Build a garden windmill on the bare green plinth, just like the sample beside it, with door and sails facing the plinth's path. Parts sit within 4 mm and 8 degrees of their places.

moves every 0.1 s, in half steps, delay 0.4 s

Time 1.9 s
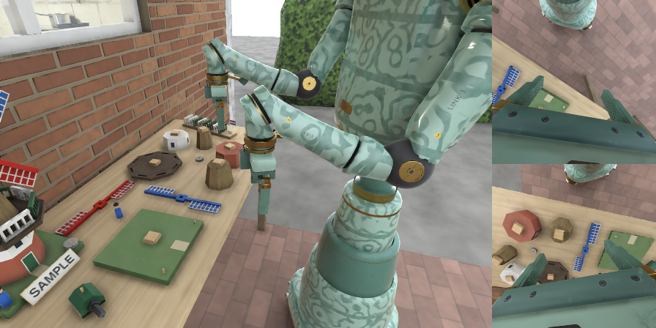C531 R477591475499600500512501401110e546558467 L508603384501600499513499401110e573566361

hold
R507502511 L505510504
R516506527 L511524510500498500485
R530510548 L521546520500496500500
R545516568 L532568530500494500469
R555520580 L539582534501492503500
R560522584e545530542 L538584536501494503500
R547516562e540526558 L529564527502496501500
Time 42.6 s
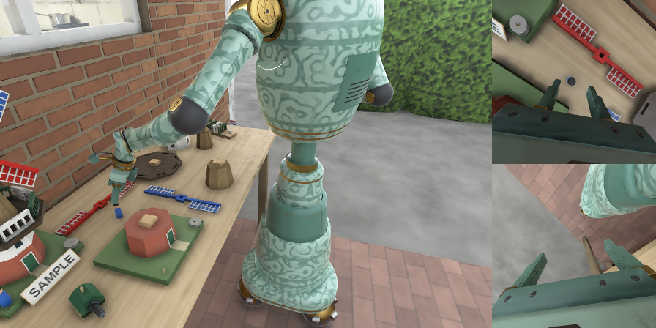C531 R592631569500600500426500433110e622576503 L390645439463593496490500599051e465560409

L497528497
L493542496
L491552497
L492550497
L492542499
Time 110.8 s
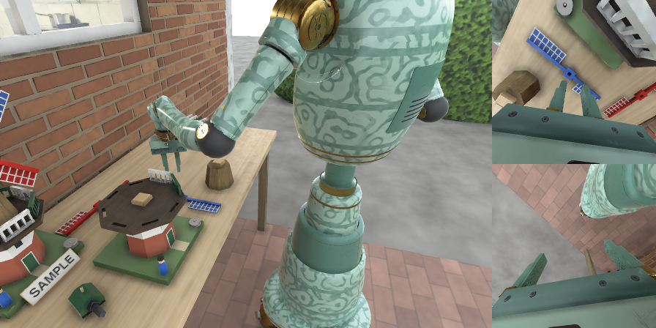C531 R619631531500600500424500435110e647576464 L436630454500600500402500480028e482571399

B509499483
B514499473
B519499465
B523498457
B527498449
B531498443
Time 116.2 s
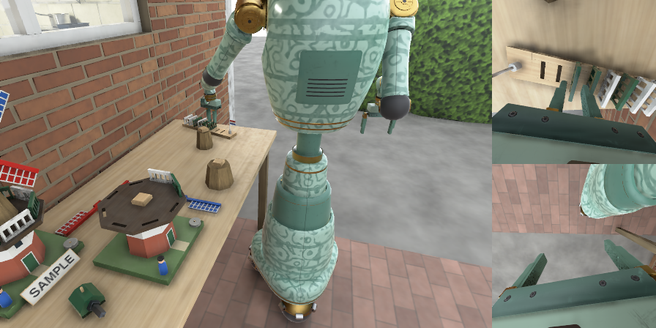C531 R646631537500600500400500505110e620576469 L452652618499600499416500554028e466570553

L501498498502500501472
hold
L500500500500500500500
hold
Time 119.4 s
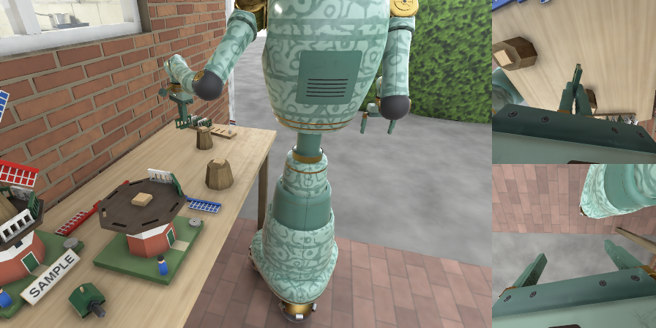C531 R646631537500600500400500505110e620576469 L433611524500600501434499575007e474558463

L480494390497508501500e539508498
L482496391498508499500e527502496
L479498392500508500500e516492491
L479498392499508502500e508488490
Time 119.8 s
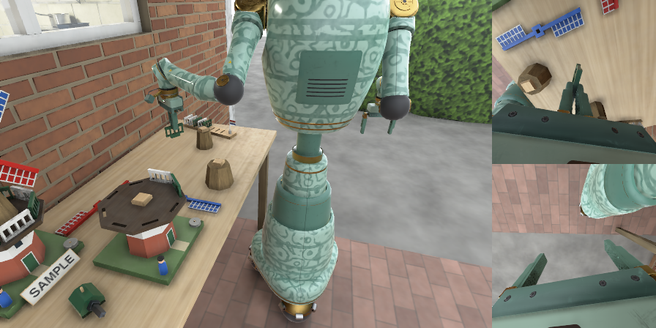C531 R646631537500600500400500505110e620576469 L429610500500600501439500579007e488559458

L480500390499508502500e501488492
L480500390497508501500e492490493
L479504392497508501500e484492497
L481510399499506502500e477492499
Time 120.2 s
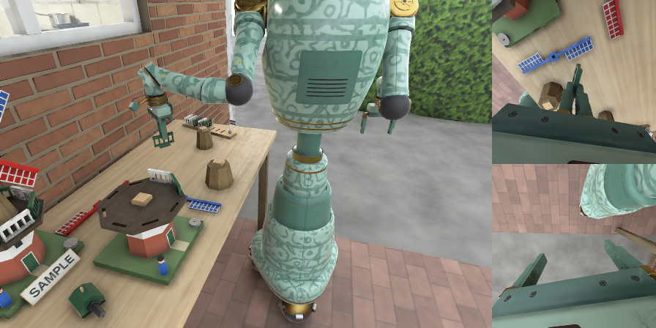C531 R646631537500600500400500505110e620576469 L424608476500600501444500583007e494558457

L486516423499504502500e478496501
L489520450497504501500e484502505
L496514475
hold
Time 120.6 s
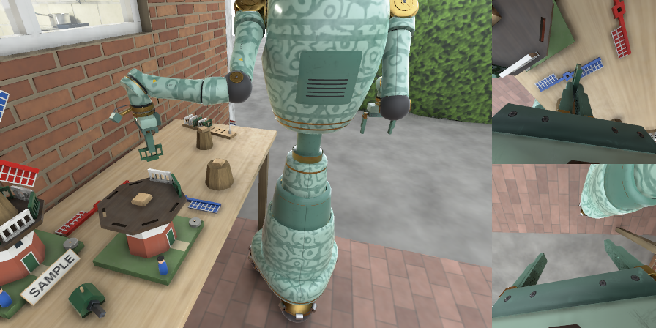C531 R646631537500600500400500505110e620576469 L420608452500600501450500586007e492556455

hold
hold
hold
hold
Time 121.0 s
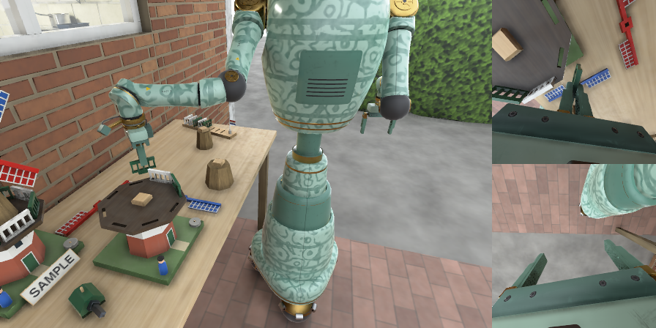C531 R646631537500600500400500505110e620576469 L418612440500600500452500588007e489555456

hold
L496496488
L492492474
L487490458498500499500
L484492448
L487500456497502501500
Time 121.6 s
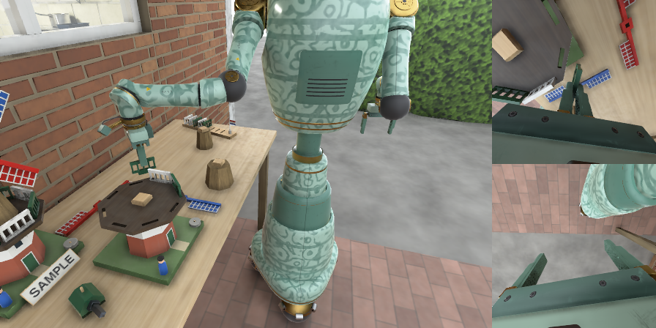C531 R646631537500600500400500505110e620576469 L418612440500600500452500588007e489556456

L492508472
L498508489
hold
L500500500
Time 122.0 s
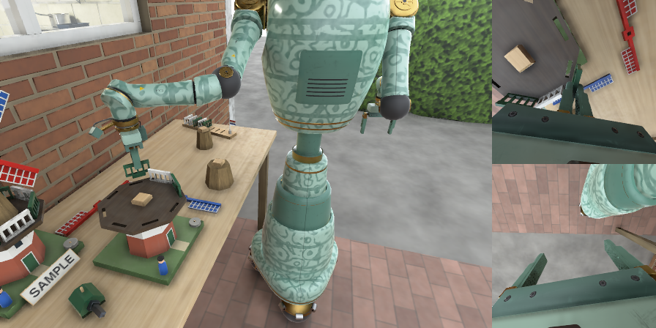C531 R646631537500600500400500505110e620576469 L415610432501600500452501588007e484552455

hold
L500500500
L500504500
L500508500
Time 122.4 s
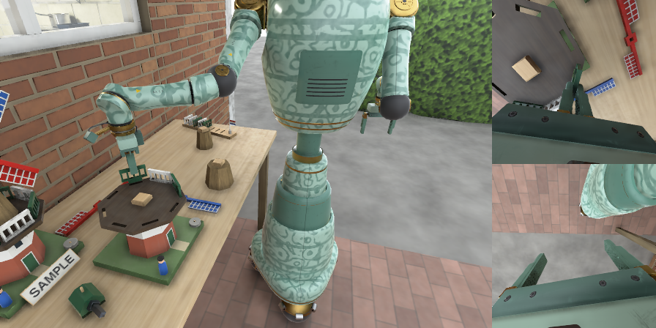C531 R646631537500600500400500505110e620576469 L414612428500600499453501588007e482551455

L500508500
L500508500
L500510500
L500510500
L500508500
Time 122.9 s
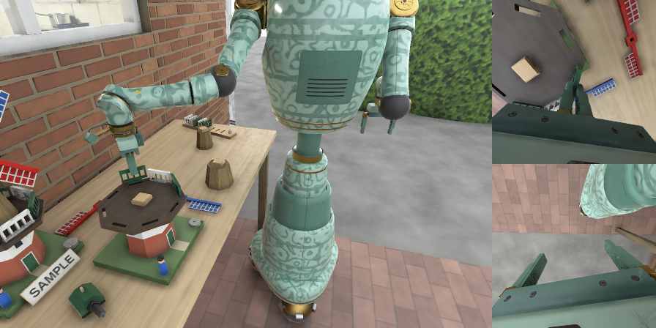C531 R646631537500600500400500505110e620576469 L414613428500600499453501588007e481552455

L500508500
hold
hold
hold
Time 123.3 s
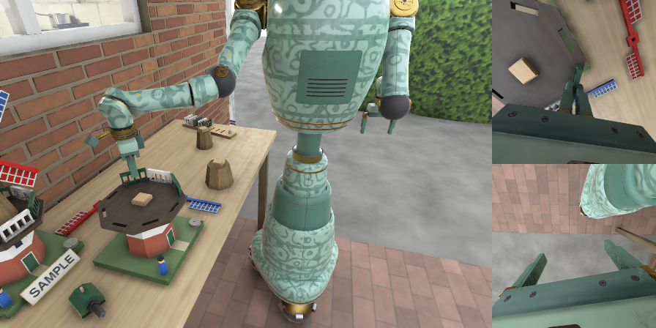C531 R646631537500600500400500505110e620576469 L414615428500600499453501588007e481552456

L500500500500498500519
hold
hold
hold
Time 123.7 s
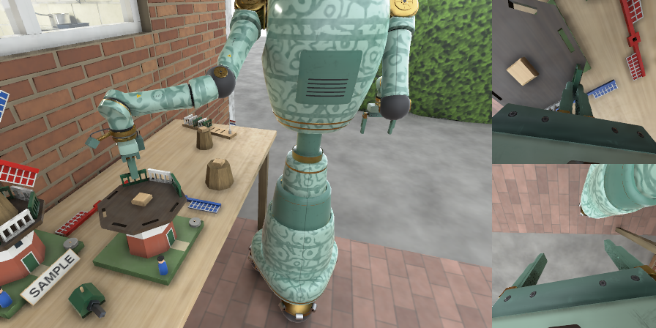C531 R646631537500600500400500505110e620576469 L414616428500600499453501588007e481553456

hold
L500500500
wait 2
L500482500
L501466504e508496494
L504458520
L507462542500498500500e520510498
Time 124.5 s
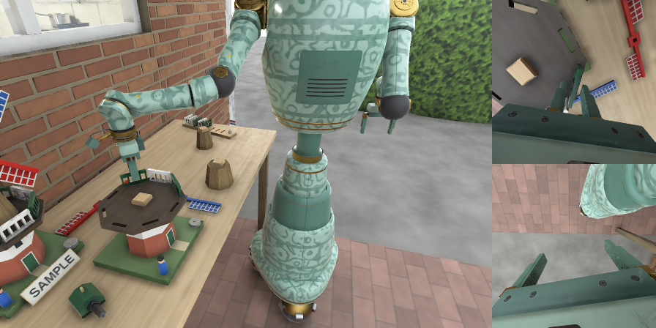C531 R646631537500600500400500505110e620576469 L414616428500600499452501588026e481553456

L507470572500494500500e524526510
L510482596501492498500e525528513
L512490608501492498500e523520508
L513494612503492499500e517514506
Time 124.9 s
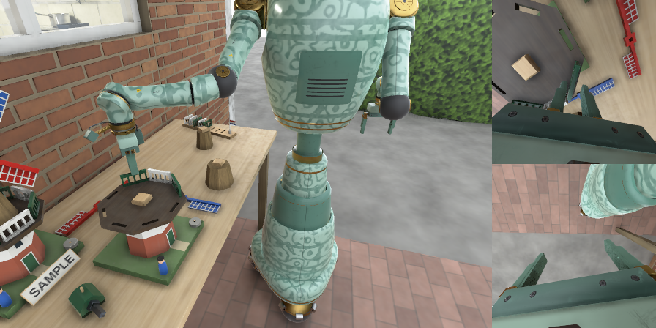C531 R646631537500600500400500505110e620576469 L414610430500600499452501588026e483552455

L515498613503492499500e510512508
L512500614503492499500e501512509
L512502614503492499500e493510508
L512504614503492499500e486508510
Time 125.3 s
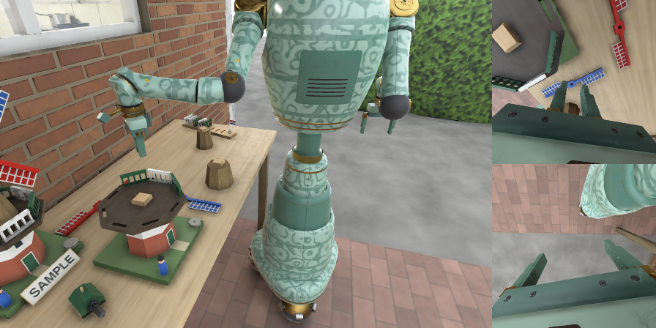C531 R646631537500600500400500505110e620576469 L416605448499600498448502585026e489557457

L513504612501492498500e478508514
L513504612501492498500e471510516
L513506612503492499500e466510520
L512506614503494499500e460510525
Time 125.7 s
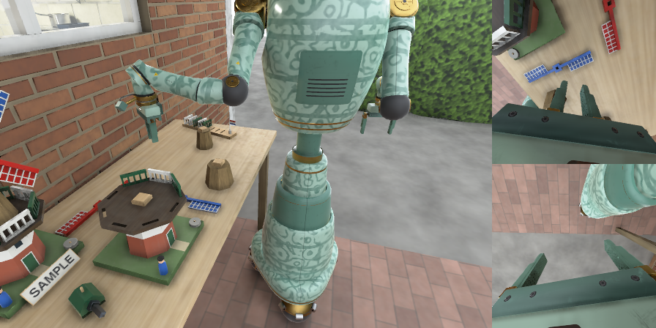C531 R646631537500600500400500505110e620576469 L419605473499600498443501582026e490560458

L513504612501494498500e454512529
L513506612501492498500e449512533
L513506612503492499500e447510539
L513506612502492501500e444510547
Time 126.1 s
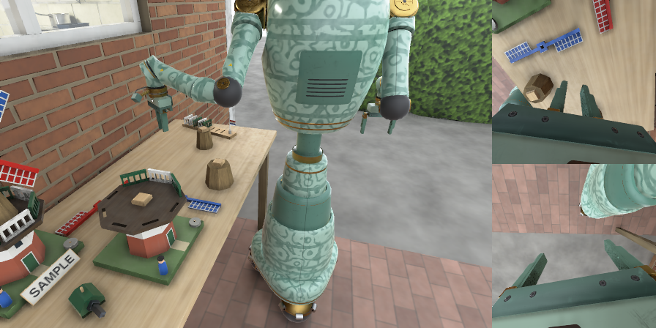C531 R646631537500600500400500505110e620576469 L422607497500600499438501578026e484562462

L512506609500492500500e444510555
L512506609501492498504e444510561
L512506609503492499500e447510569
L514508610502492501500e452510574
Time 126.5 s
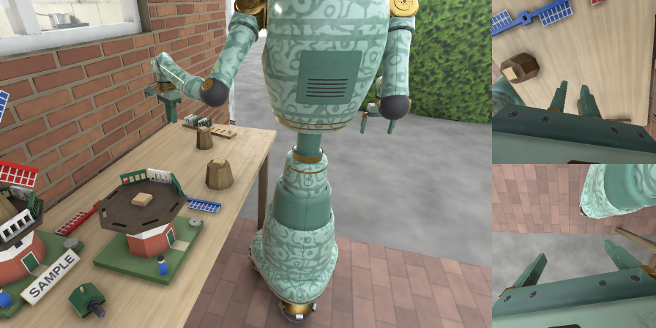C531 R646631537500600500400500505110e620576469 L425608521500600499433501575026e474564469

L514508610502494501497e456508580
L514508610502494501500e461508584
L512508609502492501500e467508590
L512508608503492499500e477506594
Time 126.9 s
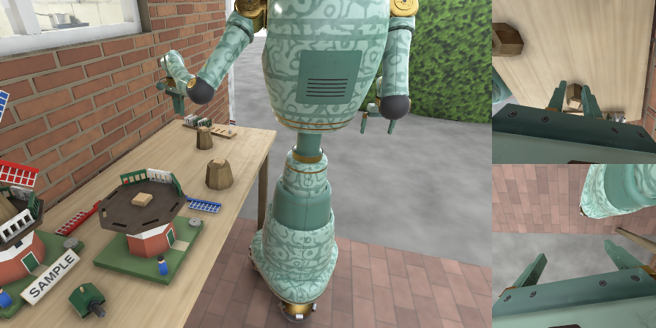C531 R646631537500600500400500505110e620576469 L427610545500600499429501570030e461566482

L514508610503492499500e486504599
L514510610502492501500e495506602
L514512610502492501500e505506603
L516512611503494499500e515504606
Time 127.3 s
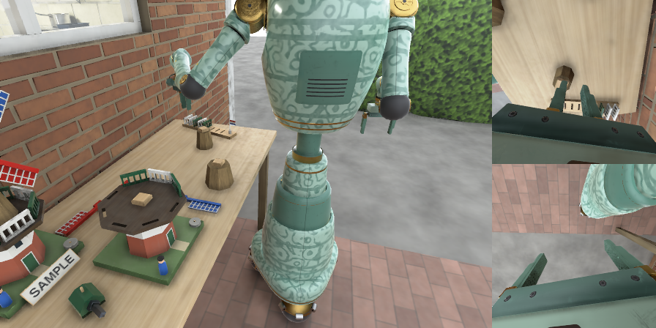C531 R646631537500600500400500505110e620576469 L430612569500600499425500566027e452568501

L516512609503494499500e523500607
L516516611502492501500e531494608
L514520608502492501500e536486607
L516524603504494499500e537478603
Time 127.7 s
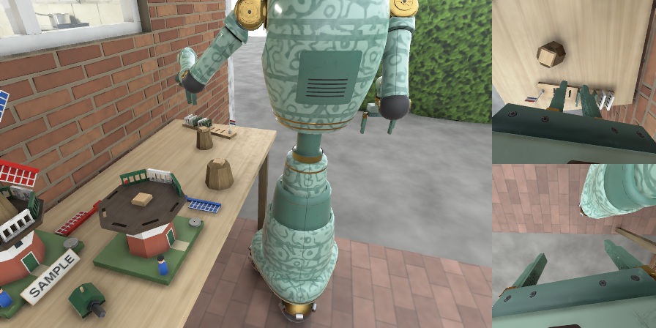C531 R646631537500600500400500505110e620576469 L433615592500600499421501561027e450568524

L514526578504496501500
L509524549
L505514523502500501500
L504506508
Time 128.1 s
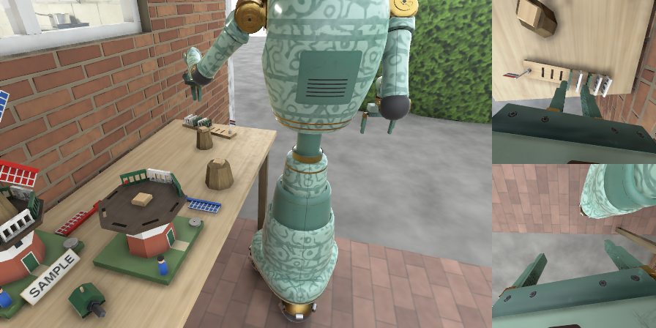C531 R646631537500600500400500505110e620576469 L435619616500600499417501556027e456566548

hold
hold
hold
hold
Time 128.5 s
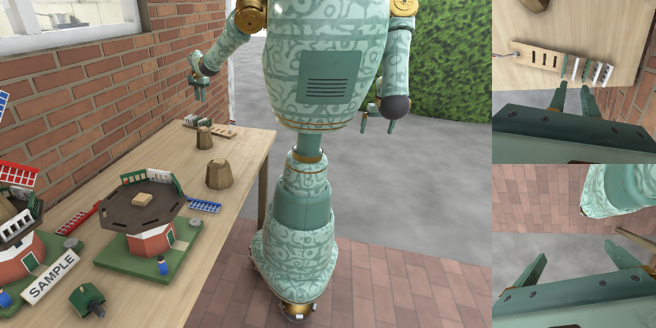C531 R646631537500600500400500505110e620576469 L437623627500600499416500554027e461562560

R500504500 L500504500
R500516500e500514500 L500516500e500516500
R500532500e500530500 L500534500e498536499
R501546498e495540503 L500548500e496546499
R501552498e490540505 L500554500e496546501
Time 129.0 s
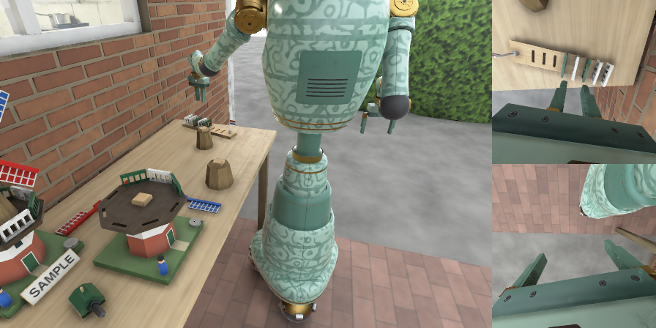C531 R646631537500600500400500505110e620576469 L437624628500600500416500554027e461562560

R500548500e492540504 L500548500e496544499
R500540500e497538503 L500540500e494544498
R500538500e497538501 L500538500e494544498
R500536500e499536502 L500536500e492544497
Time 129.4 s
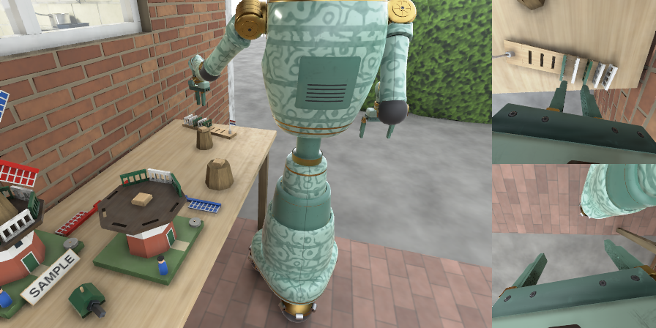C531 R646638537500600500400500505110e620582469 L437631628500600500416500555027e461568560

R500526500e504534499 L500524500e489542494
Le491520495
hold
hold
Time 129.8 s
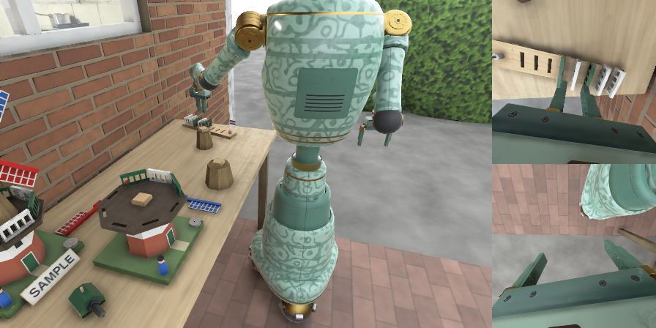C531 R646648537500600500400500505110e618590470 L437641628500600500416500554027e460578560

hold
hold
hold
hold
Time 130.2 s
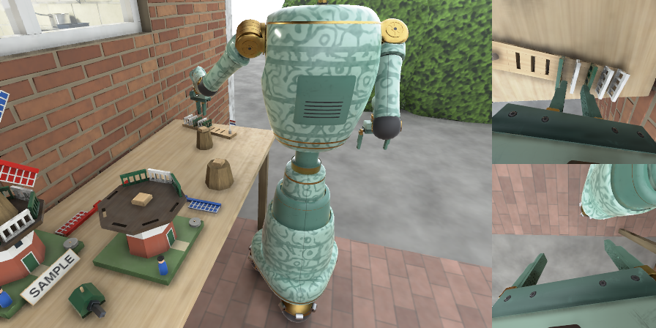C531 R646651537500600500400500505110e619594469 L437643628500600500416500554027e458583559

hold
L498514499500498500500
L496528501
L497538501
L499542502
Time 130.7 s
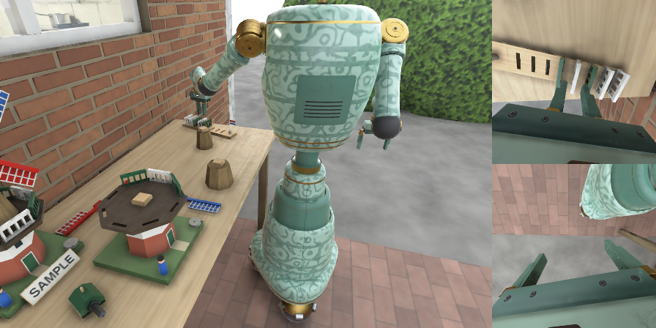C531 R646651537500600500400500505110e619594469 L437644628500600500416500554027e458583559

L500538500
L500528500
L500516500
hold
